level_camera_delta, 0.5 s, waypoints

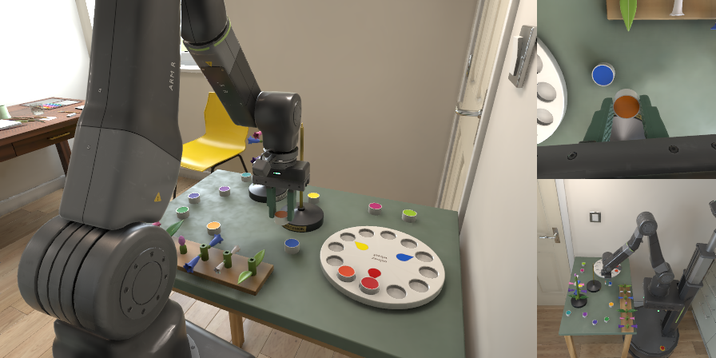R 16 384 630, -1 100 0, -93 -1 36, 31. Base. Camera 1258, -1 43 90, 100 3 0

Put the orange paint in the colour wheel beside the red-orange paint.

R584505421500500499497 B500500500
